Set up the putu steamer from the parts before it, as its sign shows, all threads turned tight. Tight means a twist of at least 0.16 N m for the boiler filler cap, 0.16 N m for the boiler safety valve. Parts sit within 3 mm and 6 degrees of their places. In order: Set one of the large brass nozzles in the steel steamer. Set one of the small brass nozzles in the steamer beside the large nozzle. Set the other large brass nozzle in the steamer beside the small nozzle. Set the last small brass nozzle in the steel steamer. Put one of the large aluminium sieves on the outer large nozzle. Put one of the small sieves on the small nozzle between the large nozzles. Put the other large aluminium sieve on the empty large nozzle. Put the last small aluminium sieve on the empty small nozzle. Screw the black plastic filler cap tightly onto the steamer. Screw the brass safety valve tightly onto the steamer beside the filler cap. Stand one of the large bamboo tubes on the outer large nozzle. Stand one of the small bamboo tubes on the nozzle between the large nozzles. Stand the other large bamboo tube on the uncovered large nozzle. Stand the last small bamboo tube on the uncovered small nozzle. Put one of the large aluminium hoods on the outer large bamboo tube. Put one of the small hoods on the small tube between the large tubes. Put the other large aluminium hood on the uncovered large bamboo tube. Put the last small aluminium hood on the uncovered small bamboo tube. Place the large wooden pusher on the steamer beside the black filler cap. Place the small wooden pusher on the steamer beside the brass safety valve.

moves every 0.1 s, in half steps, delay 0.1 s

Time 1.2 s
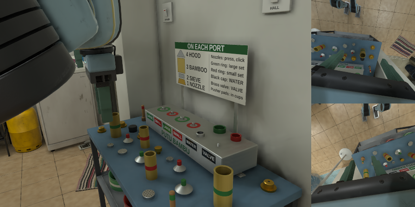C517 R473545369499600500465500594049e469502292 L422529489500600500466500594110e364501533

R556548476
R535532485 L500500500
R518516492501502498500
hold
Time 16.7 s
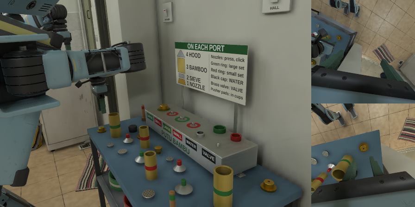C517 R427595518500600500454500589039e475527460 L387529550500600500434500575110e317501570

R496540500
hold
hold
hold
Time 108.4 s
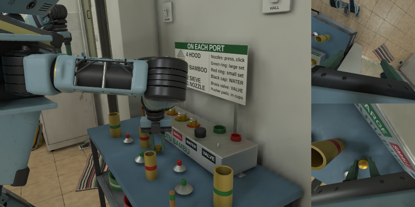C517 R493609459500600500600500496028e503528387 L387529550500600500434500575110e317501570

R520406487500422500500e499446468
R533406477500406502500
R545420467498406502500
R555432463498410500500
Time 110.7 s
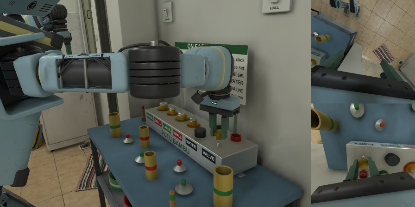C517 R542584426500600500430500572028e497518364 L387529550500600500434500575110e317501570

R500506502
R500516502
R500522500e504498508
R500522500
R500516500500498500500
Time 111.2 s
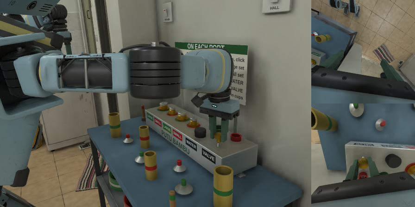C517 R542587426500600500430500572028e498518364 L387529550500600500434500575110e317501570

R498516500
R500512500
hold
hold
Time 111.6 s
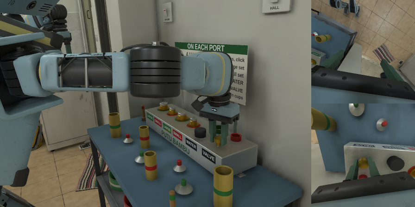C517 R542589426500600500430500571028e498519365 L386529550500600500434500575110e317501570

R500504502500546500500
R500502502500594500500
R500502502500612500500
R500502502500612500500
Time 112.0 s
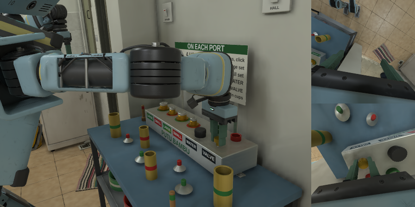C517 R542589426500600500466500594028e498519365 L387529550500600500434500575110e317501570

R500502502500614500500e502498504
R502502502500614500500
R502502502500614500500
R502502502500612500500e500494502
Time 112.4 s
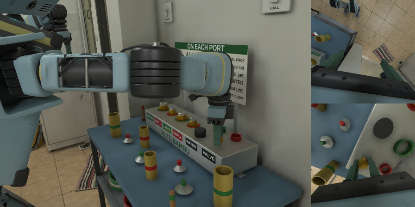C517 R542590426500600500556500583028e498519365 L387529550500600500434500575110e317501570

R502502500500612500500
R502502500500612500500
R502502500498612500500
R502502500500612500500
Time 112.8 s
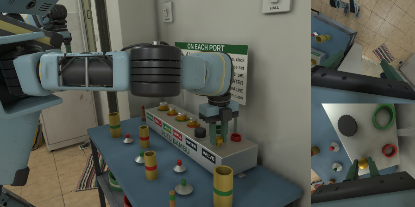C517 R542590427500600500599500515028e498519365 L387530550500600500434500575110e317501570

R500502500500612500500
R500502500498614500500e502498504
R500502500500614500500
R500502500500612500500
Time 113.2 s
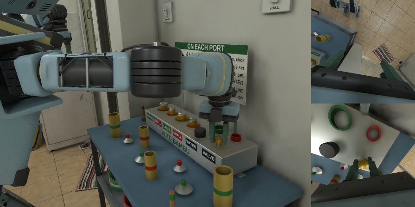C517 R543590427500600500577501436028e498519365 L387530550500600500434500575110e317501570

R500502500500612500500e500498500
R500502500500612500500
R500502500498612500500
R500502500500612500500e500498500
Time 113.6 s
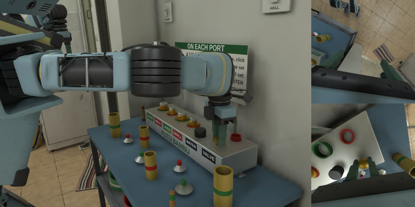C517 R543590426500600500505500400028e498519365 L387529550500600500434500575110e317501570

R498502500500612500500
R498502500498612500500
R498502500500612500500
R498502500500612500500e500494500
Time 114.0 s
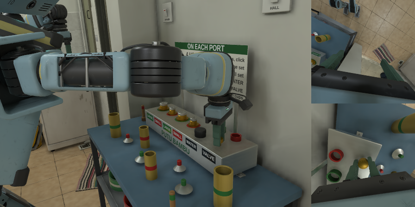C517 R543590426500600500429500429028e498519365 L387529550500600500434500575110e317501570

R498502502500612500500
R498502502500612500500
R498502502500612500500
R500502502500606500500
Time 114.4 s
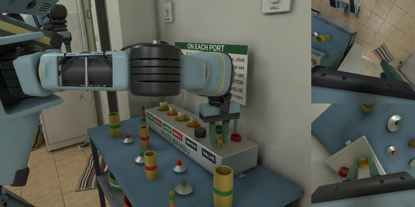C517 R542590426500600500400500504028e498518365 L387529550500600500434500575110e317501570

R500502502500568500500
hold
hold
hold
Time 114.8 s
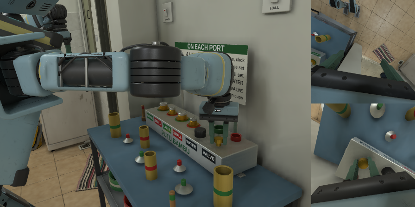C517 R542590426500600500406500534028e498519365 L387529550500600500434500575110e317501570

R500502502500500500515
hold
hold
hold
R500500500500474500500e502492504
